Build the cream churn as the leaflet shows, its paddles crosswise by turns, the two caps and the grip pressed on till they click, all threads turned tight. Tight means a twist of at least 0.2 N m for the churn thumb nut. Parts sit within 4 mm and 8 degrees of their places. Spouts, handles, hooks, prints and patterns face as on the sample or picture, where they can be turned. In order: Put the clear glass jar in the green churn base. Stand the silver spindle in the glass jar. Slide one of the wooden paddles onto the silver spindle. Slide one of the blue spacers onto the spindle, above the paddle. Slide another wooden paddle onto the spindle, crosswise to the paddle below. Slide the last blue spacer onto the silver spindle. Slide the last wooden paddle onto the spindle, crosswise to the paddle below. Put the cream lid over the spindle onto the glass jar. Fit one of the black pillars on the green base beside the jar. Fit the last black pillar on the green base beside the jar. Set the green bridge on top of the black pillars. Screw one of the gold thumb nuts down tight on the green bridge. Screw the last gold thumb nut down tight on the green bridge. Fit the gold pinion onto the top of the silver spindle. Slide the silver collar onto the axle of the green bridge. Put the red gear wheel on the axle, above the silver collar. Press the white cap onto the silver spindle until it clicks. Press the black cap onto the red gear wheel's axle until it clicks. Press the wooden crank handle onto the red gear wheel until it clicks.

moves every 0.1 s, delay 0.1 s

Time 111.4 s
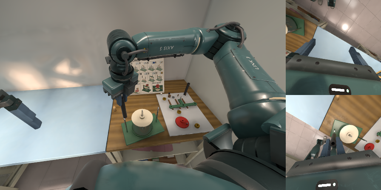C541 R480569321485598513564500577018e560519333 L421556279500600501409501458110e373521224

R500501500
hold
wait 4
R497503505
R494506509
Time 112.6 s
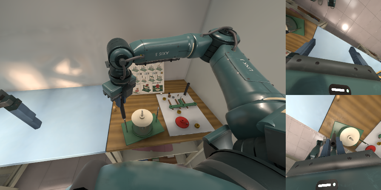C541 R478574323485598513564500577018e559521333 L421556279500600501409501458110e373521224

R500513500e500503501
R499515500e500506502
R500523500e499511503
R500531500e498514503
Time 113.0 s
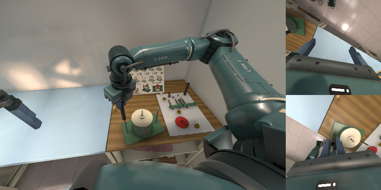C541 R477579324484598513564500577018e559523334 L421556279500600501409501458110e373521224

R500536499
R500538499
R500538500
R500538500
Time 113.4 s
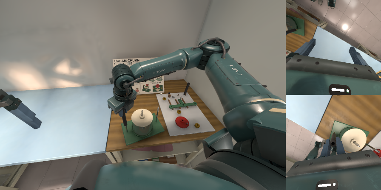C541 R477593324485598513564500577018e557529335 L421555279500600501409501458110e373521224

R500534500
R500530500
R500522500
R500515499
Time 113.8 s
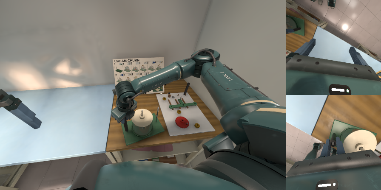C541 R477608324485598513564499577018e556537336 L421555279500600501409501458110e373521224

R500507500
Re499498500
hold
hold
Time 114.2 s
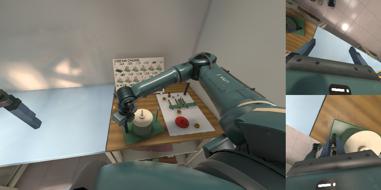C541 R477612324485598513564499577018e555539336 L421555279500600501409501458110e373521224

R500500500500500500510
R500500500500500500509
hold
hold
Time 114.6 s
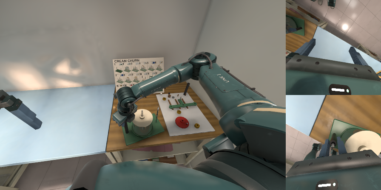C541 R477612324485598513564499577027e555539336 L421556279500600501409501458110e373521224

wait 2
R500492500500500500508
R500481500
R502467502
R506459504500501500500
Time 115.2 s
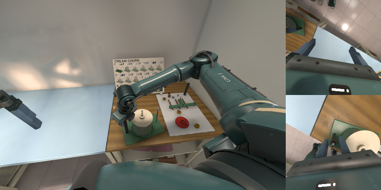C541 R477609324485598514564499577035e556537336 L421556279500600501409501458110e373521224

R517460513500502500500
R529469523500504500500
R539483530500505500500e545492489
R544495533500506500500
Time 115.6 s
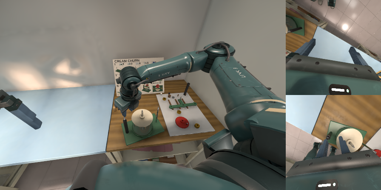C541 R484593329485598514566500575035e566530334 L421556279500600501409501458110e373521224

R545500534500506500500
R544501534500506500500
R545502534500506499500
R545502534500506499500
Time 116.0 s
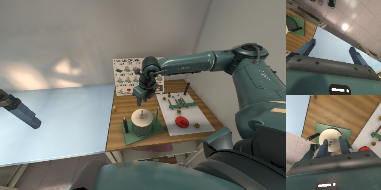C541 R500591341485598515572500570035e585531328 L421555279500600501409501458110e373521224

R545501534500506500500e531505481
R544500535500506500500e526502482
R544500535500506500500
R545501535500506500500
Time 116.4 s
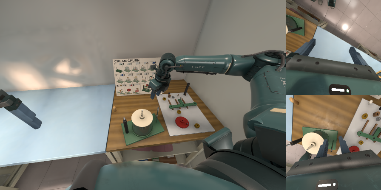C541 R521592357486598515578501563035e598534320 L421556279500600501409501458110e372521224

R545501534500506500500
R545501534501506499500
R544500534501506499500
R544500534500506500500
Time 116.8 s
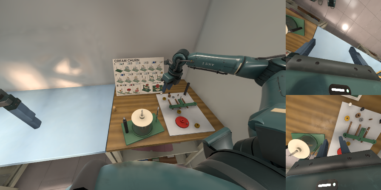C541 R540592371487598516583501556035e604536315 L421555279500600501409501458110e373521224

R544501534500506500500
R545501534500506500500e500499500
R545501535501506499500e497497503
R544500535501506499500
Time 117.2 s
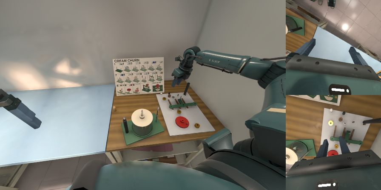C541 R556592383488598517587502550035e606537313 L421555279500600501409501458110e373521224

R544501534500506499500
R544501534500507500500
R544501534501507500500
R542504532501506500500
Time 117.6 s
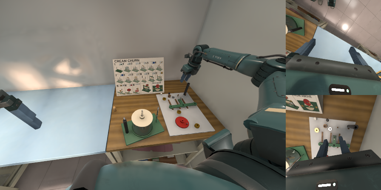C541 R577593399490598518591502541035e602537317 L421556279500600501409501458110e373521224

R536512528501505500500
R527521522500503499500
R515524513500502499500
R505521505
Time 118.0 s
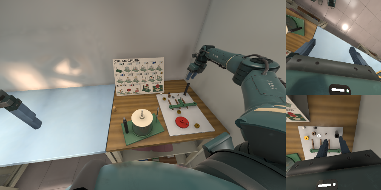C541 R592597410491598519594502534035e591540325 L421556279500600501409501458110e373521224

R501512501
hold
hold
hold
